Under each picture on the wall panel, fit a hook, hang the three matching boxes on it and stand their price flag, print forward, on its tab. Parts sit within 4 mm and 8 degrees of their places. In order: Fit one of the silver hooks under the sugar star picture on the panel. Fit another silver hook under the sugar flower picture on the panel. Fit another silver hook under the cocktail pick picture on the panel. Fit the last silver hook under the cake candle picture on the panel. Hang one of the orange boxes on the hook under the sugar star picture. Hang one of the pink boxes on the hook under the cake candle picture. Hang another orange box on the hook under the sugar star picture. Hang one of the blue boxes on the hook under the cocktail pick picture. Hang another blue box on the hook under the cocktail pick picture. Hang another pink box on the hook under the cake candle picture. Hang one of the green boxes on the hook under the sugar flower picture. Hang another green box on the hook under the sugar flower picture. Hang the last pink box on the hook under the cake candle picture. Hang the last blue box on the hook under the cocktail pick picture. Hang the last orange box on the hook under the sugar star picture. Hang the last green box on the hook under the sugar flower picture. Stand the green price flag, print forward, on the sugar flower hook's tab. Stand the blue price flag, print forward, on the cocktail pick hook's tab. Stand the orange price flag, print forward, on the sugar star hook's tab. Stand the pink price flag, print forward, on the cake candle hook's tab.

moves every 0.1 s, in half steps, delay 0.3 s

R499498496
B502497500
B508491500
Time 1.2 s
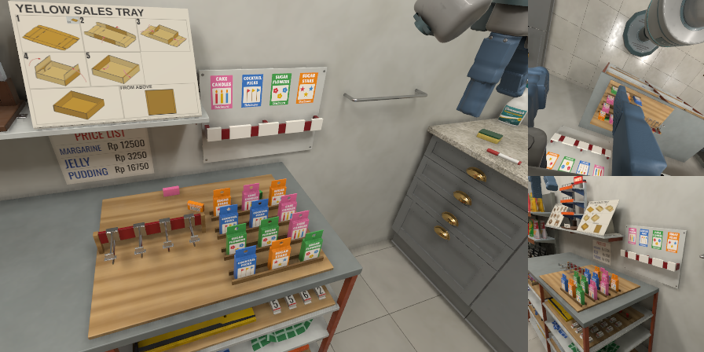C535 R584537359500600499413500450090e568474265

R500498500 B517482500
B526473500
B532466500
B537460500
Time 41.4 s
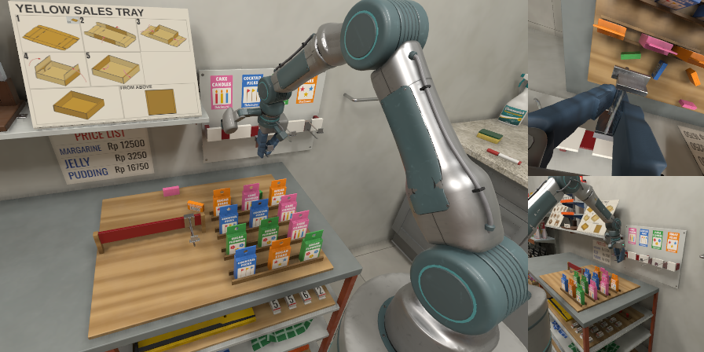C535 R509628473493597522406502465003e551517385

R486492558501500502500
R489498534500500500500
R496498515
hold
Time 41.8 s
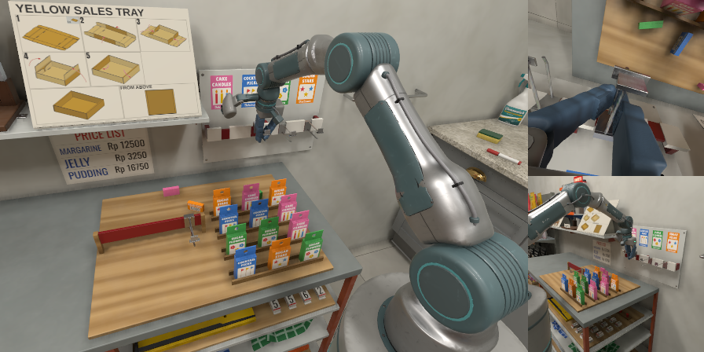C535 R506625494494597522406502465003e549531397

hold
hold
hold
hold
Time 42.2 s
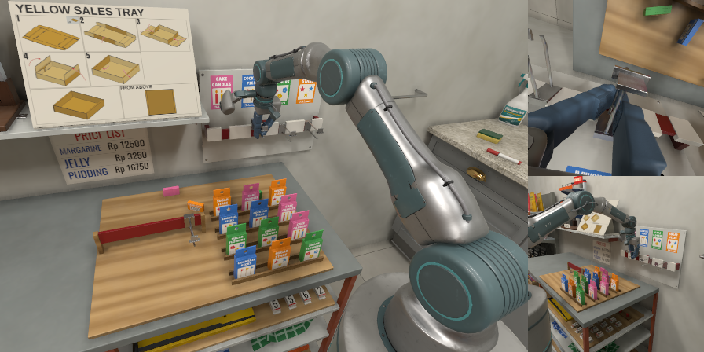C535 R504625499494597522406502465003e548537400

hold
R499498496
R498498494
hold
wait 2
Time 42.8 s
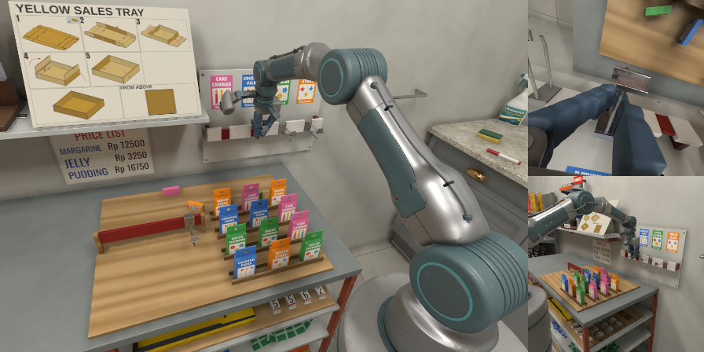C535 R504625498494597522406502465003e548537400

hold
hold
hold
R502494499506500501500
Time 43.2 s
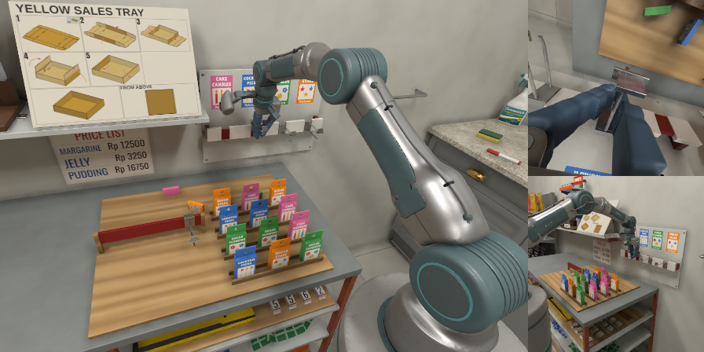C535 R504625498494597522406502465003e548537400

R502490499511498502500
hold
hold
hold
R502498499
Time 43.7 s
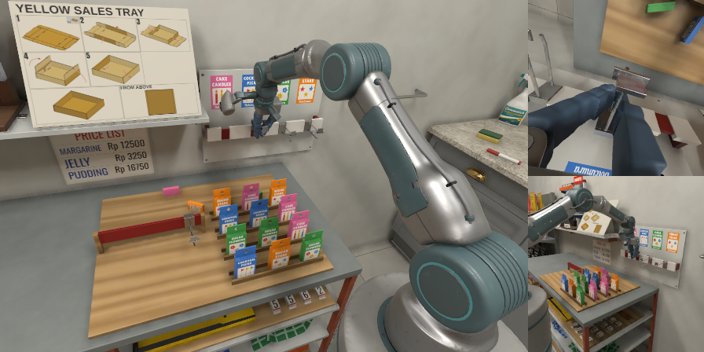C535 R504625498493596526406502465003e548534399

hold
hold
R502496496
hold
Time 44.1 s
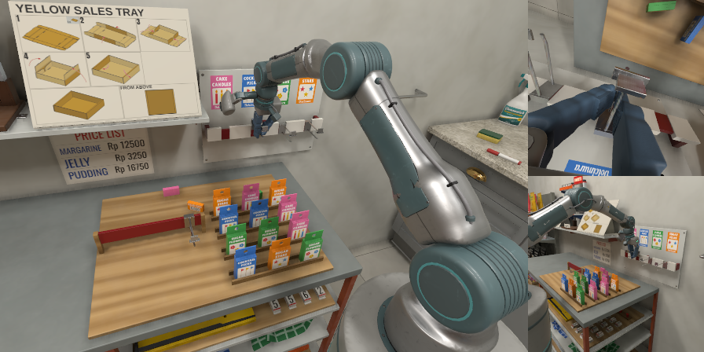C535 R504624499493596527406503465003e548534398

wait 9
R498500501502500499500
R497502502
R496502505
R496500505
